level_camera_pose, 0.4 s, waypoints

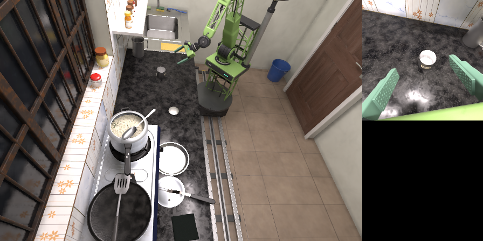R 102 1014 1391, -77 64 -4, -31 -31 90, 101. Base. Camera 1248, 10 79 60, 99 -13 0
R525753598423564496469469590101 B500500500

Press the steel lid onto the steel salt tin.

R525766563431572496471478593100
